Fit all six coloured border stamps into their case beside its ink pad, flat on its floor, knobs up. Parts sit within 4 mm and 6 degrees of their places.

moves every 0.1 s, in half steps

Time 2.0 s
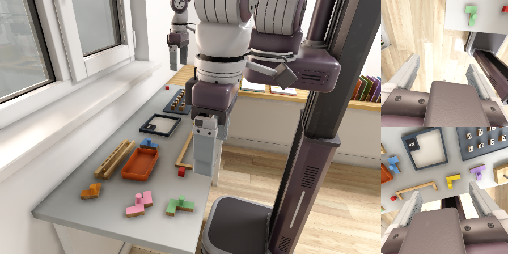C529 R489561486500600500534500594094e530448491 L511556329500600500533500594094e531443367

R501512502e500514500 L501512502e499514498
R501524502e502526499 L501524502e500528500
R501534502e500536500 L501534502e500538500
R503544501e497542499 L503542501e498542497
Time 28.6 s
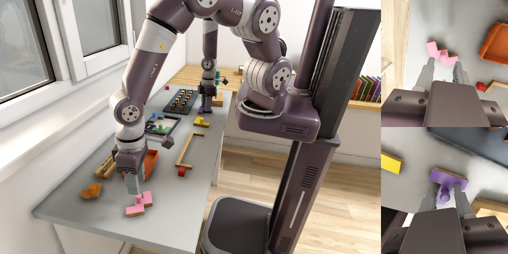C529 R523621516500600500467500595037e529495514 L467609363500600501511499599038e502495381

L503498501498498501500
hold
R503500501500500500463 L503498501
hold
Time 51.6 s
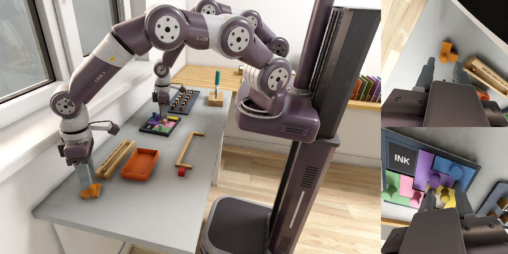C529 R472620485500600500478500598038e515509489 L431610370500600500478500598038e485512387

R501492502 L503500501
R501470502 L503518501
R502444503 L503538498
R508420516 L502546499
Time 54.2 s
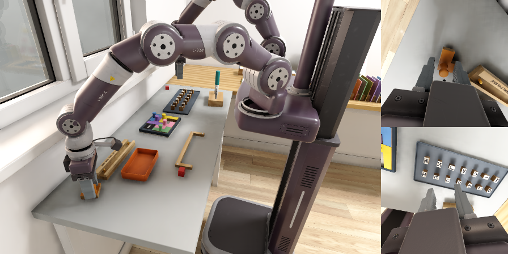C529 R487587534500600500478500598038e536484515 L432622370500600500478500597038e483520386

hold
hold
L503498501
L503482501
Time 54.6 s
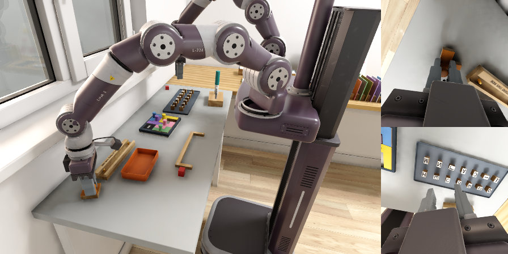C529 R487587534500600500478500598038e536484515 L432622370500600500477500597016e483520386

L503456501
L505434509500514500500
L512420519500536500500
L518428536500554500500
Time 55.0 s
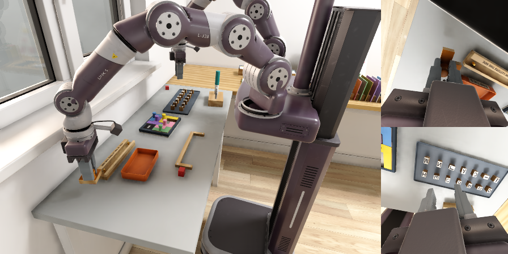C529 R488587534501600500478500598038e536484515 L433607373499600500495500600016e486510388

L525448555500562500500
L529472569499566498500
L532488574501566497500
L533496576502566499500
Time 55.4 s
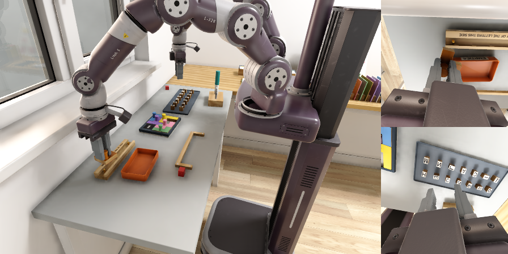C529 R487587534501600500478500598038e536484515 L439602388500600500544500590016e491500396

R503498501 L533498576500566500500
L533500576500566500500
L533498576502566499500
L533498576502564499500
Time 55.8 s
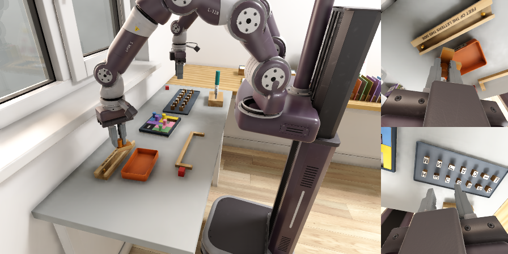C529 R488587534501600500478500598038e536484515 L446602405500600500582500557016e494495405

L533498576500564500500
L533500576500566500500
L533498576502566499500
L532498574502564499500
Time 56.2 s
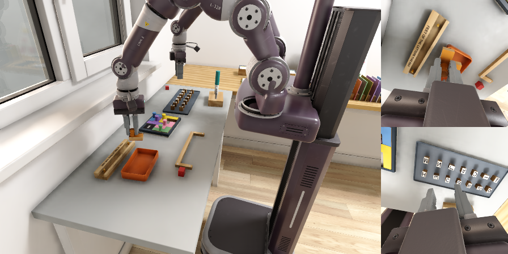C529 R488587534501600500478500598038e536484515 L453602421500600500599500510016e498492414

L532498574502564499500
L533498576500566500500
L533500576500566500500
L533498576502564499500
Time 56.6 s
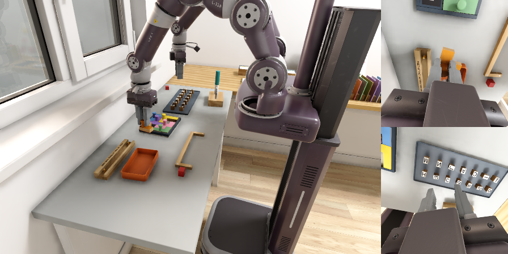C529 R488587534500600500478500598038e536484515 L460602438500600499592500461016e502491424

L532498574502564499500
L532500574502566499500
L532500574502566499500
L533500576502564499500
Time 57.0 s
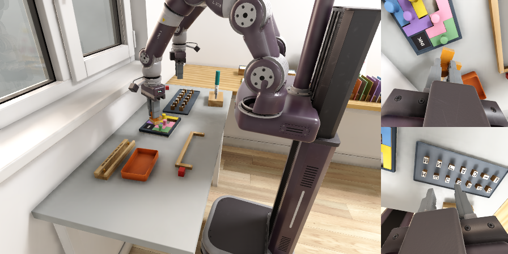C529 R488587534500600500478500598038e536484515 L467602454500600500561499421016e505491433

L533500576500564500500
L532504574501564502500
L531510573502564499500
L529516569502562499500
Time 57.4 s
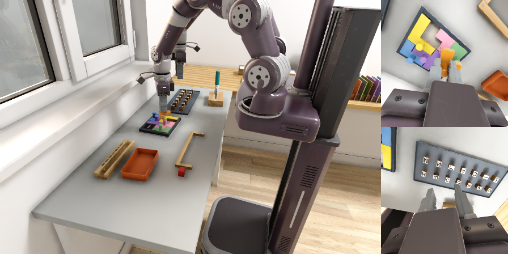C529 R488587534500600500478500598038e536484515 L474604471500600499516499401016e509493442

L527518566503558501500
L524516554502550499500
L517514539502538499500
L510510524503522501500
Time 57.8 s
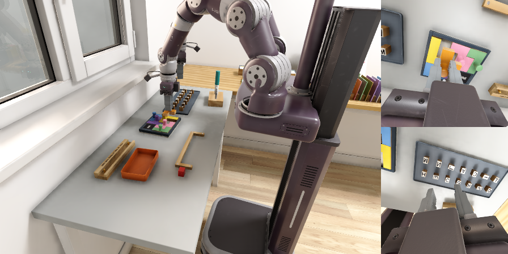C529 R488587534500600500478500598038e536484515 L478608482500600500482500402016e511498450

L505502509501508502500
L502498499500502500500
hold
hold
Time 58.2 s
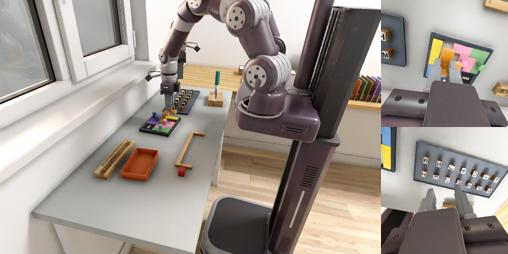C529 R488587534500600500478500598038e536484515 L478608482500600500480500402016e511498450

L501512497
L502526496500498500500
L502534496
L502536499
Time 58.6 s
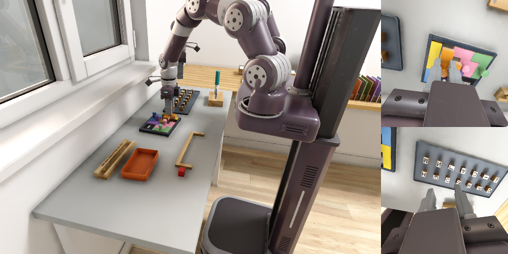C529 R488587534500600500478500598038e536484515 L478614482501600499481500402016e510501452

L502530499
L502518499
L502512499
L502510499
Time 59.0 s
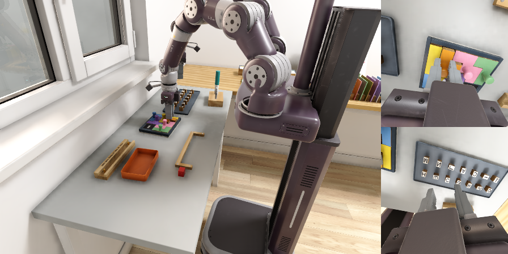C529 R488587534500600500478500598038e536484515 L479619482500600500481500402016e508505453

L501510497
L501510497
hold
L502500499
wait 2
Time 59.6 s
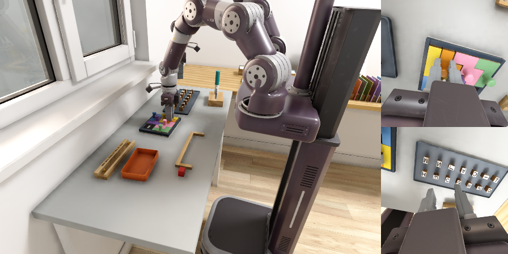C529 R488587534500600500478500598038e536484515 L478621482500600500481500402016e508507454

L502500499500500500522
hold
hold
hold
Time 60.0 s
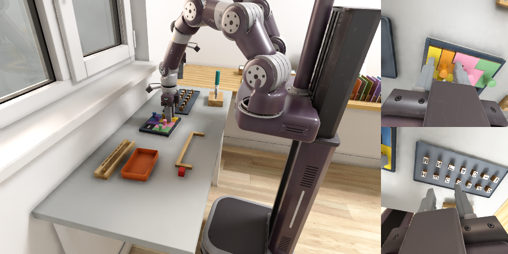C529 R488587534500600500478500598038e536484515 L479621482500600500481500402038e508507454

L502482499
L502456499
L503430501
L505406504
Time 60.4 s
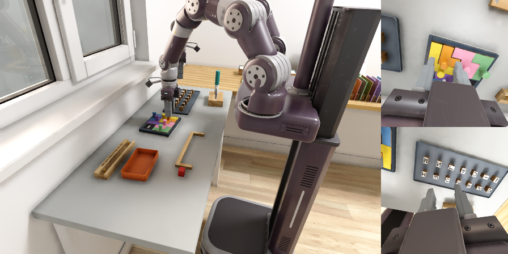C529 R488587534500600500478500598038e536484515 L479612482500600500481500402038e510501452

L506398506
L506402506
L506418506
L505438504500500500500
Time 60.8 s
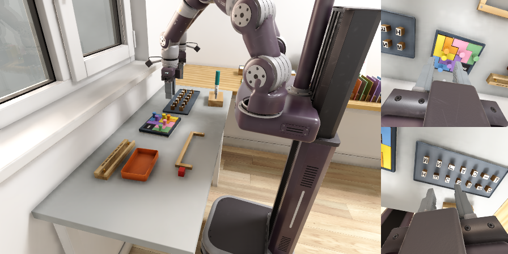C529 R488587534500600500478500598038e536484515 L480592484500600500481500402038e517489446

L503460501
L502482499
hold
hold
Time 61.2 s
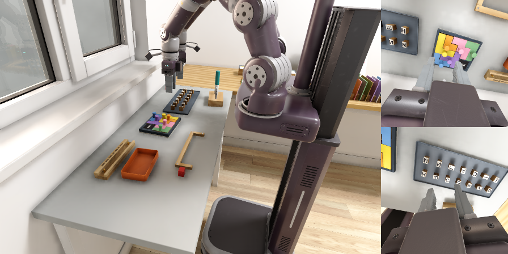C529 R488587534500600500478500598038e536484515 L480587484500600500481500402038e518486445

hold
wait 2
L500500496
hold
hold
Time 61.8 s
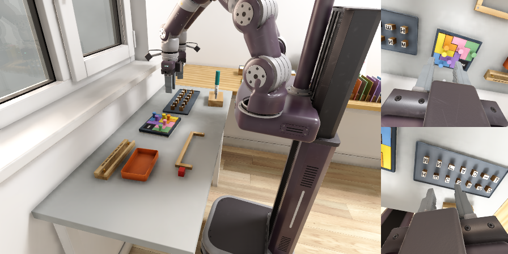C529 R488587534500600500478500598038e536484515 L479587484500600500481500402038e518486445

L503498498
hold
L502498499
hold
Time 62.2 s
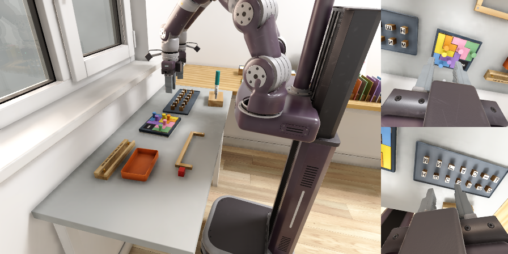C529 R488587534500600500478500598038e536484515 L480587484500600500481500402038e518486445

hold
hold
hold
hold
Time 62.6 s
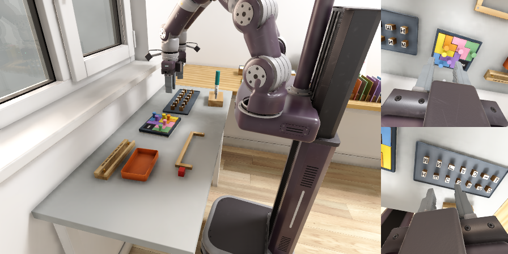C529 R488587534500600500478500598038e536484515 L480587484500600500481500402038e518486445

hold
hold
hold
hold
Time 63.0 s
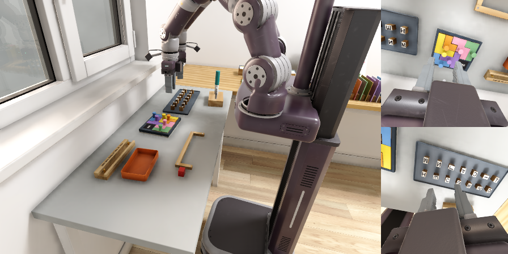C529 R488587534500600500478500598038e536484515 L480587484500600500481500402038e518486445

done
